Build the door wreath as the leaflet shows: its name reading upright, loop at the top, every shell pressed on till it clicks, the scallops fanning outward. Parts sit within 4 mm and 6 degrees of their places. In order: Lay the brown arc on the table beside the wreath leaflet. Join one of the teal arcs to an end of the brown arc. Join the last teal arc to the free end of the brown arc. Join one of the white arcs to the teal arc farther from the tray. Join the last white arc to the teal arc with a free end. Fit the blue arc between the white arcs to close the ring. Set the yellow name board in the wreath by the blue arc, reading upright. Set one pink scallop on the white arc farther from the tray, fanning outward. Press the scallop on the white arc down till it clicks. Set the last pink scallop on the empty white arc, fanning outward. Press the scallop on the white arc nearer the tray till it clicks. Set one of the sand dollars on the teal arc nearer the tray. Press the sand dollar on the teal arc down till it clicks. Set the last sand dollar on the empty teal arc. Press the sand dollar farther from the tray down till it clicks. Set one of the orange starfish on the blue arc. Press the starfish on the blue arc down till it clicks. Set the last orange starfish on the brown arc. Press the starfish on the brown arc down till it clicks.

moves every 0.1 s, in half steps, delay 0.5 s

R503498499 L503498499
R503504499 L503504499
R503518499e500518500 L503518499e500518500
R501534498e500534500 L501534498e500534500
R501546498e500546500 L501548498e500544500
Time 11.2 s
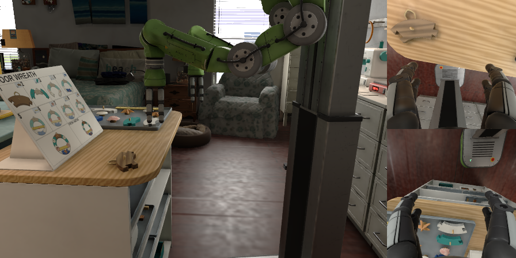C515 R503562594500600500509500400126t518426647i518574647m482574647r482426647e567521555 L469562505500600500491500600126t518574647i518426647m482426647r482574647e539516474

R501550498e501548498 L501550498e501546498
R503546499e501546498 L504546498e501548498
R503542499e500544500 L503542499e500546500
R503536499e500542500 L503536499e500542500
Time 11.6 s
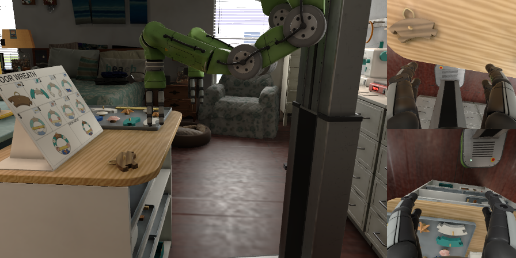C515 R503567594500600500509500400126t518426647i518574647m482574647r482426647e567524555 L469566505500600500491500600126t518574647i518426647m482426647r482574647e539519474

R503524499e499532502 L503524499e497532501
hold
R501498498 L501498498
hold
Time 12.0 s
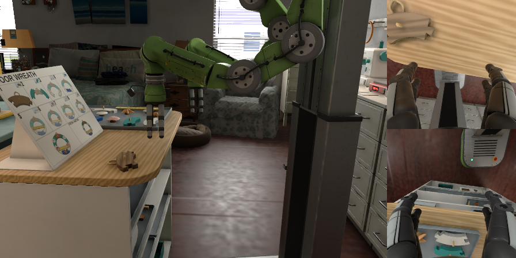C515 R503577594500600500509500400126t518426647i518574647m482574647r482426647e567534555 L469577505500600500491500600126t518574647i518426647m482426647r482574647e539529474

hold
hold
R477498488500492500500 L501496471500492500500
R448494478500484500500 L501490440500484500500
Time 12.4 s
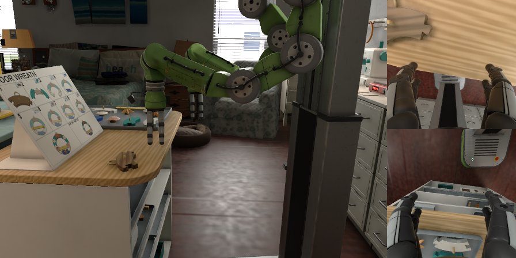C515 R503580594500600500509500400126t518426647i518574647m482574647r482426647e566538555 L469580505500600500491500600126t518574647i518426647m482426647r482574647e538533474

R417490467500474500500 L500484407500476500500
R397488457500468500500 L499482385500468500500
R390488446499462502500 L501482374500466500500
R392488440501460503500t500503500i500498500m500498500r500502500 L500480372498466499500
R398488432501458503500t500508500i500492500m500492500r500508500 L500480372498466499500
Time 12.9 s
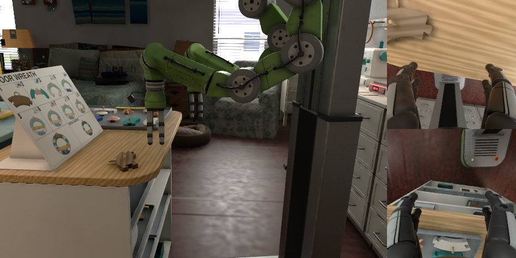C515 R500580593500600500513500401126t518426647i518574647m482574647r482426647e563538558 L469579501500600500487500599126t518574647i518426647m482426647r482574647e540534472

R405488422498454503500t500512500i500488500m500488500r500512500 L500480372498464499500
R416490410498452503500t500511500i500489500m500489500r500511500 L502480373498464499500
R425490399499450502500t500508500i500489500m500489500r500511500 L504478372498464499500
R442490391499448502500t500506500i500489500m500489500r500511500 L512480372498464499500
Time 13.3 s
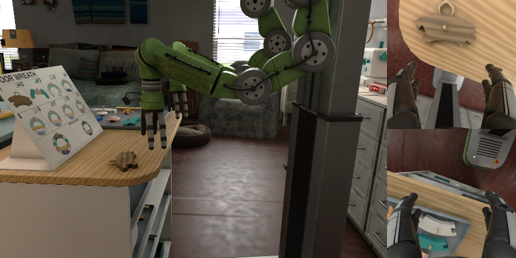C515 R478578583501600500537500407126t518426647i518574647m482574647r482426647e546536563 L469576476500600501465499594126t518574647i518426647m482426647r482574647e543533464

R455492384499446502500t500504500i500489500m500489500r500511500 L519480371497464501500
R470496379499448502500t500505500i500489500m500489500r500511500 L528482375497462501500e498484464
R483496376498450503500t500507500i500489500m500489500r500511500 L538482378498460499500e501482463
R495498376496450502500t500508500i500490500m500490500r500510500 L551486384498460499500e504488465
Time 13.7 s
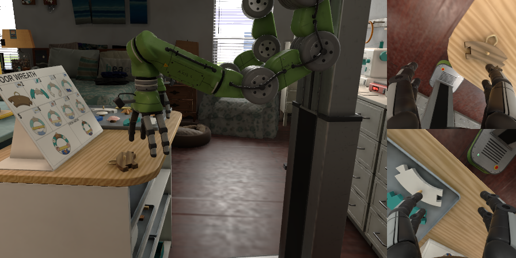C515 R458576565501600501566500425106t518439647i518561647m482561647r482439647e530534560 L469571449500600501442499581126t518574647i518426647m482426647r482574647e543530457

R504498377497450501500t500509500i500496500m500496500r500504500 L562488388498460499500e514488469
R507498376499452502500t500509500i500496500m500496500r500504500 L574488395498460499500e521484473
R508498374499452502500t500504500i500500499m500500499r500500499 L582490402498460499500e525486478
R510500375498452499500t500504499i500486498m500486498r500514498 L591494410498462499500
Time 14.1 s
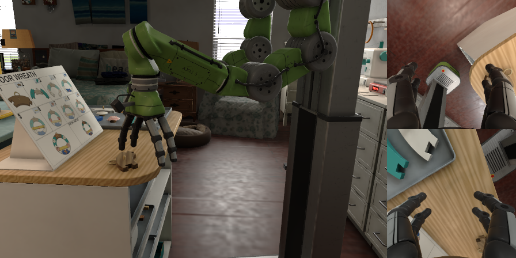C515 R449575540501600501590500456088t518445647i518548647m482548647r482451647e522531551 L474567422500600501421499562126t518574647i518426647m482426647r482574647e542527449

R508498377497452501500t500501500i500499500m500499500r500501500 L598494419497462498500
R507498379497452501500t500504500i500494500m500494500r500506500 L604496427497464498500
R507500379497454501500t500502500i500505501m500505501r500495501 L608496432498466499500
R508502386497456501500i500504500m500504500 L611498436498466499500
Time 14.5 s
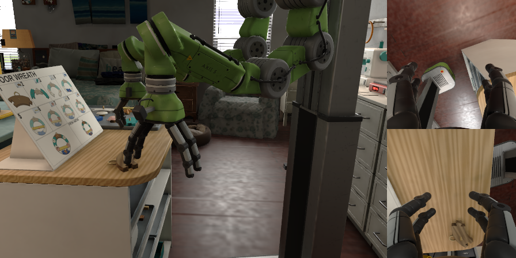C515 R449575513500600501600500491070t518456647i518541647m482541647r482458647e518530540 L488565398499600501407499536126t518574647i518426647m482426647r482574647e547524443

R508508397497460501500r500496500 L612500437499464497500
R505518426499470502500 L612500437499464497500
R503526455498482503500 L611498436498466499500
R501520482496492502500 L610498437498466499500
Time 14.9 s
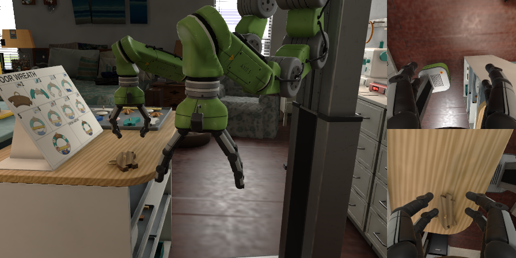C515 R451575486501600501596499527061t518459647i518536646m482536646r482464646e513524526 L509564381499600500400499509126t518574647i518426647m482426647r482574647e554524440

R501506498 L605496442499466497500
L585496455499474497500
R501500503 L561498469498482499500
R501500503500500500500 L533500485498490499500
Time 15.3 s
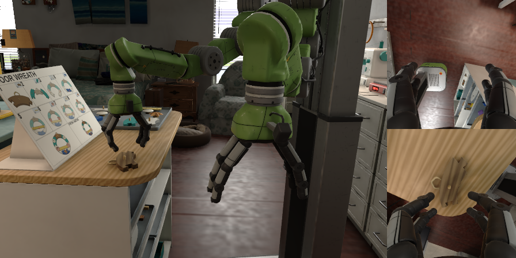C515 R452578466501600502586499551064t518460647i518540647m482540647r482460647e510518516 L533564367499600500402499482126t518574647i518426647m482426647r482574647e560523435

L510498495
hold
hold
hold
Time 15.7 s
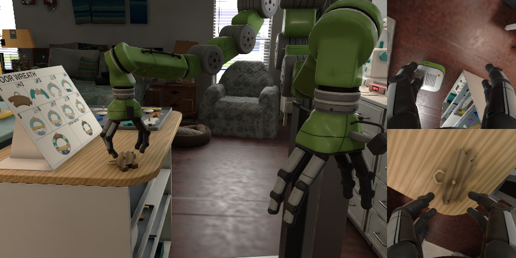C515 R452580464500600500585500552064t518460647i518540647m482540647r482460647e510518516 L553564355499600500408500462126t518574647i518426647m482426647r482574647e564522428

hold
R503496502 L502498504
R505496503 L504496505
hold
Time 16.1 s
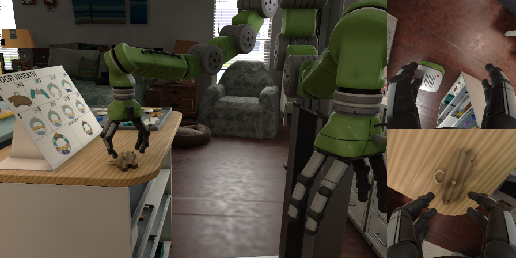C515 R452580464500600500585500553064t518460647i518540647m482540647r482460647e510518516 L555564354500600500409500459126t518574647i518426647m482426647r482574647e564522428

hold
hold
R501512505
R501526505
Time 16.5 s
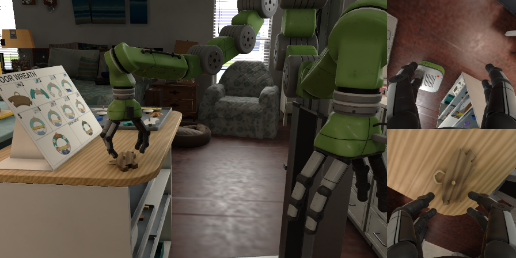C515 R453580464500600500585500553064t518460647i518540647m482540647r482460647e510518516 L555564354500600500409500459126t518574647i518426647m482426647r482574647e565522428

R502532504
R501530503
R503528502
R503520502t500503500i500497500m500497500r500503500
R503512502t500505500i500495500m500495500r500505500
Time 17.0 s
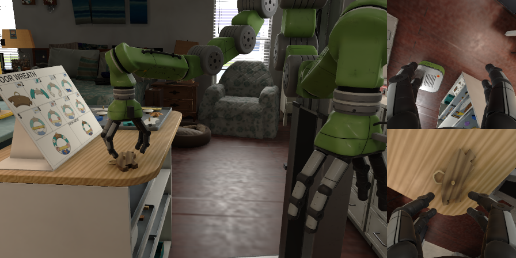C515 R453582465500600500585500552065t518460647i518540647m482540647r482460647e510519516 L555564354500600500409500459126t518574647i518426647m482426647r482574647e565522428

Rt500505500
R501500503t500505500i500495500m500495500r500505500
R501500503t500505500i500495500m500495500r500505500
R502502504t500505500i500495500m500495500r500505500
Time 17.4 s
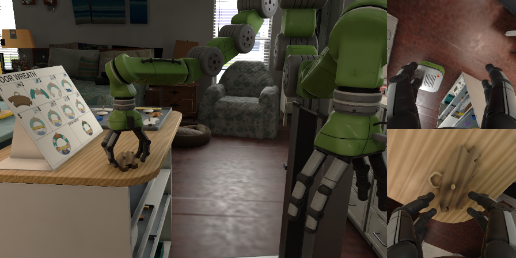C515 R453588465500600500585499552064t518460647i518540647m482540647r482460647e510520516 L555564354500600500409500459126t518574647i518426647m482426647r482574647e565522428

Rt500505500i500495500m500495500r500505500
Rt500501500i500499500m500495500r500501500
Rt500503499i500496499m500496499r500505499
Rt500507498i500489498m500490498r500511498
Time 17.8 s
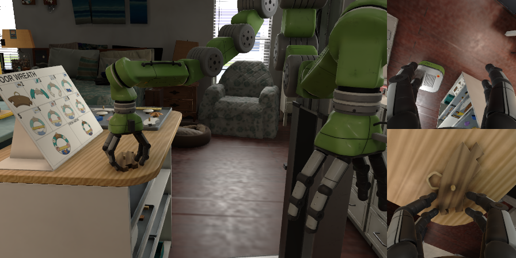C515 R452590465500600500585500553054t518466647i518535647m482535647r482465647e510520516 L555564354500600500409500459126t518574647i518426647m482426647r482574647e565522428

R502500501t500512497i500484496m500485496r500517496
Rm500485496
hold
R502494504
R501474505
R497450510
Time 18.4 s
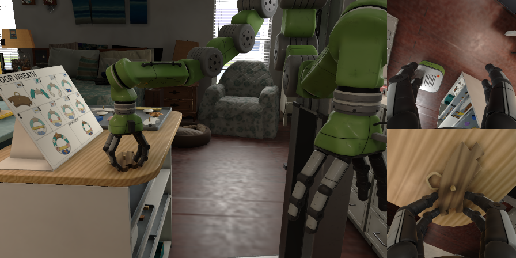C515 R453590465500600500585500553047t518469646i518532646m482531646r482469647e510520516 L555564354500600500409500459126t518574647i518426647m482426647r482574647e565522428

R485434526500498500500
R472432546500496500500
R458452570500494500500
R445474588501494498500 L501498503
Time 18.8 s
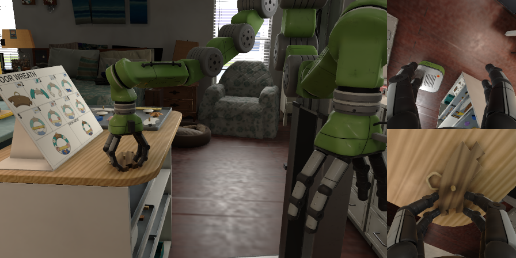C515 R453589465500600500585500552046t518470646i518531646m482531646r482469646e510520516 L555564354500600500409500459126t518574647i518426647m482426647r482574647e565522428

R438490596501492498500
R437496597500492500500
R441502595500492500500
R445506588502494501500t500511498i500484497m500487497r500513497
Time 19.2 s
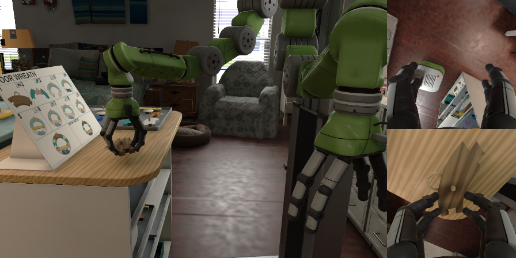C515 R448576471499600499584501554046t518470646i518531646m482531646r482469646e508519521 L556564354500600500409500459126t518574647i518426647m482426647r482574647e565522428

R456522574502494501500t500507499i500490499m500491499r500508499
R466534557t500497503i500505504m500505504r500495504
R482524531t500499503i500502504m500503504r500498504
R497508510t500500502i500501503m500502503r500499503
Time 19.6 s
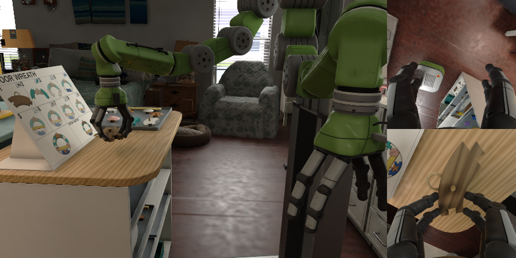C515 R434575491500600499581500559034t518475645i518525645m482522644r482478644e501518530 L555564354500600500409500459126t518574647i518426647m482426647r482574647e565522428

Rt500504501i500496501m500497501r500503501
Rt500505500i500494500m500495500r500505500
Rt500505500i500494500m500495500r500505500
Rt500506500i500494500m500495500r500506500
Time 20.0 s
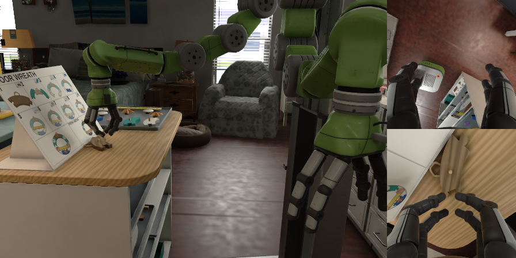C515 R425580505501600500579499562021t518481645i518517645m482517645r482484645e496516534 L555564354500600500409500459126t518574647i518426647m482426647r482574647e565522428

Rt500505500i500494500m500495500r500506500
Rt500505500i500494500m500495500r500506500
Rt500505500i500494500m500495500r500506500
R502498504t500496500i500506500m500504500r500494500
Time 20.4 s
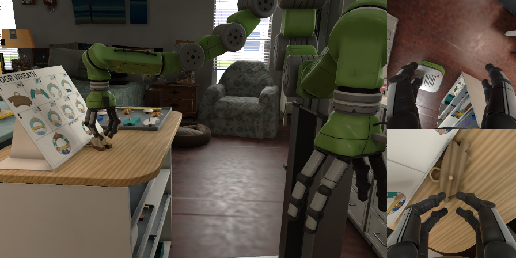C515 R425580506500600500579500562015t518484647i518514647m482515647r482486647e496517534 L555564354500600500409500459126t518574647i518426647m482426647r482574647e565522428

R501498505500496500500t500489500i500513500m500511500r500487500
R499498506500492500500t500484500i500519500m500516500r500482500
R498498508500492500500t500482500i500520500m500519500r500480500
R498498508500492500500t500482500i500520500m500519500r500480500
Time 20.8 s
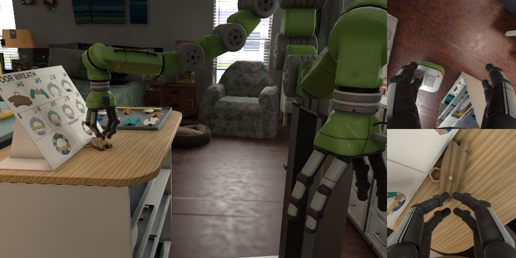C515 R425581506500600500579500561000t518491647i518507647m482509647r482493647e496517534 L555564354500600500409500459126t518574647i518426647m482426647r482574647e565522428

R499498506500492500500t500484500i500517500m500517500r500482500
R499498506500490500500
R500498507500492500500
R500498507499492502500m500503500
